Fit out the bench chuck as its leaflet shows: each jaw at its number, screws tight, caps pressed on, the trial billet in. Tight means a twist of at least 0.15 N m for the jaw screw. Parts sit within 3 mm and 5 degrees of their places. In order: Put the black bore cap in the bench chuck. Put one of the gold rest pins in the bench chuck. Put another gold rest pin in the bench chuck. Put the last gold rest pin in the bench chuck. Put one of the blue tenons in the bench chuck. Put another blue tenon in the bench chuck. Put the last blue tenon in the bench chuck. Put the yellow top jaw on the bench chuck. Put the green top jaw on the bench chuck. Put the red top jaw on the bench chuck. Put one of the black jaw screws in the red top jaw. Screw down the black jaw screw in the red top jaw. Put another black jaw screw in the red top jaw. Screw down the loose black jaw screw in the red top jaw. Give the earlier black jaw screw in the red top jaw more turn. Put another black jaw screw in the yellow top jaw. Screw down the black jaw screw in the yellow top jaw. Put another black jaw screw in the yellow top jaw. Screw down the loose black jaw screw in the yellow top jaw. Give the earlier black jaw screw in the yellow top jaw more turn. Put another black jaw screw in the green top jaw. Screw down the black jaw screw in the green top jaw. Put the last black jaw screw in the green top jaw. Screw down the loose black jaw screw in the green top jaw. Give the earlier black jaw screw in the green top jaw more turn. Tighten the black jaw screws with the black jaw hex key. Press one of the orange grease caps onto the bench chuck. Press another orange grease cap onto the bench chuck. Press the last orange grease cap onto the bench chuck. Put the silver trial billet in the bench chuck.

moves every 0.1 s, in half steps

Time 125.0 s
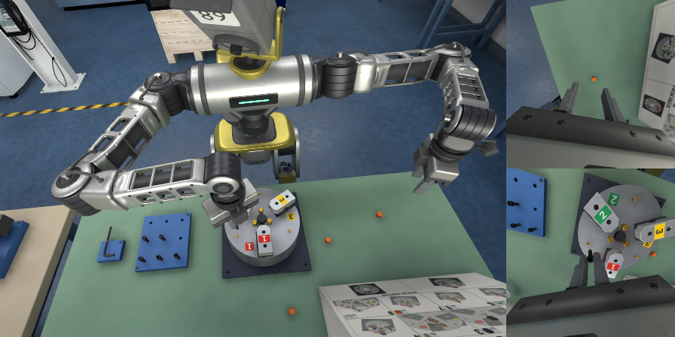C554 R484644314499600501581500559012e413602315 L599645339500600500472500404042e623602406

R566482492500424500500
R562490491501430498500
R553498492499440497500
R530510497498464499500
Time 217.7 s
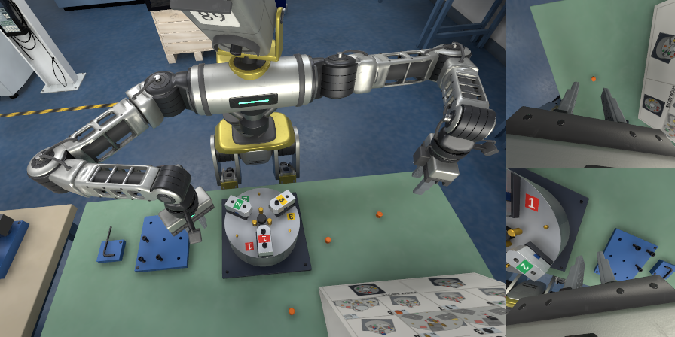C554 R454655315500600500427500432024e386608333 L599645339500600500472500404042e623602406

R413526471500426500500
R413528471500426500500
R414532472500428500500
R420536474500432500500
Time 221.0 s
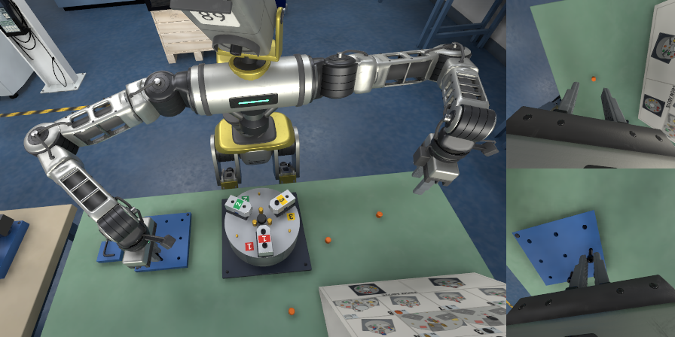C554 R424673305500600500506500400012e371609354 L599645339500600500472500404042e623602406

R515450505500486500500e499482496
R532442511500468500500
R555440518500448500500
R570446525500434500500
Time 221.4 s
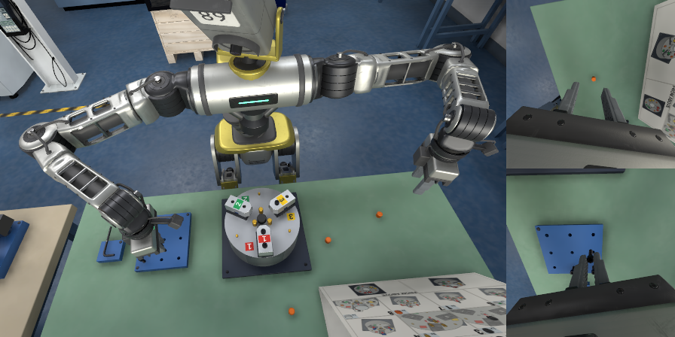C554 R432661308500600500535500406012e372606351 L599645339500600500472500404042e623602406

R577454527502428501500
R577460527502426501500
R577466527500426500500
R577468527500426500500
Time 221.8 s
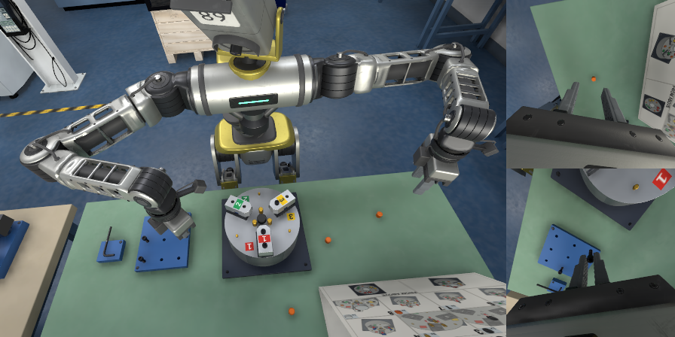C554 R449652314500600499579500438012e380606339 L599645339500600500472500404042e623602406

R579472528500426500500e556488438
R577474527503426499500e559486442
R577476527503426499500e565490443
R577476527501426498500e572494446
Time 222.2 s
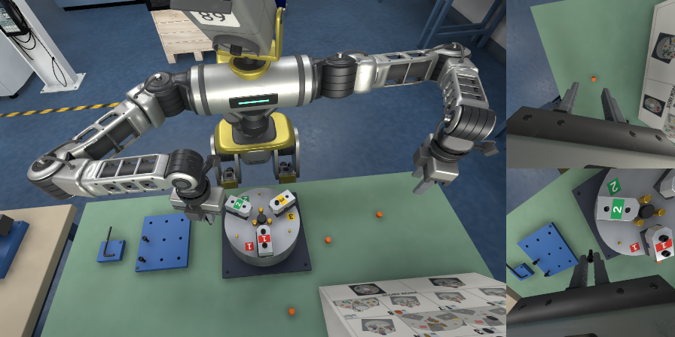C554 R466647320500600500599500490012e393604327 L598645339500600500472500404042e623602406

R577478527500426500500e576490449
R577480527500426500500e578486454
R577482527500426500500e583482458
R577484527501426498500e582472468
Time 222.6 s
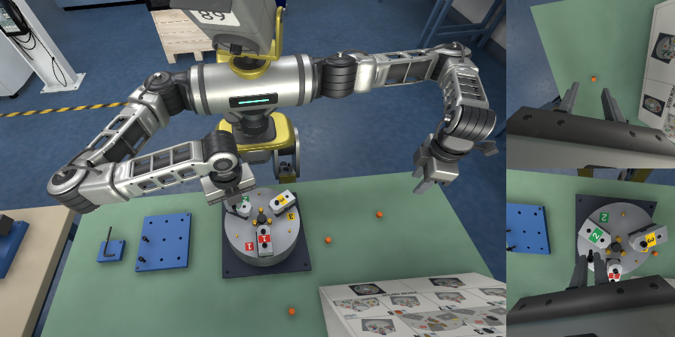C554 R482643326499600500590501544012e410601316 L599645339500600500472500404042e623602406

R578484526501426498500e582468474
R577486527501426498500
R577488527500426500500
R577490527500426500500
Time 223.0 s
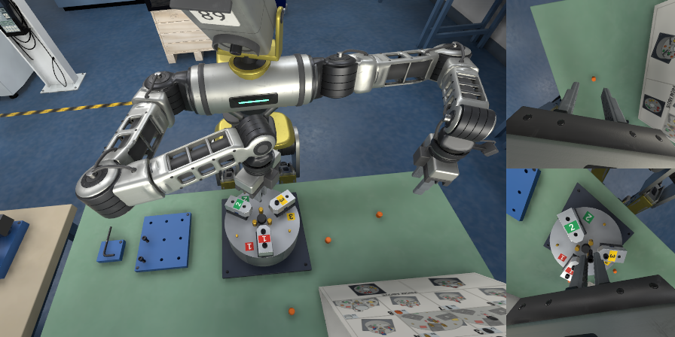C554 R499640332500600500553500585012e429596312 L599645339500600500472500404042e623602406

R577494527500428500500
R573498526501430498500
R563508521501440498500
R548518516501454498500
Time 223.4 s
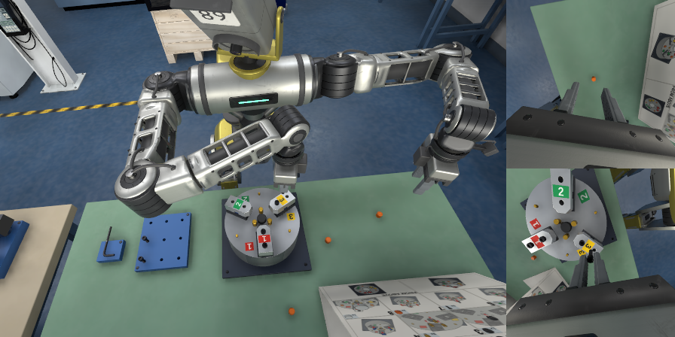C554 R514640337500600500508500600012e446596311 L599645339500600500472500404042e623602406

R527524509498474499500
R509524505
R500516500
R498508499
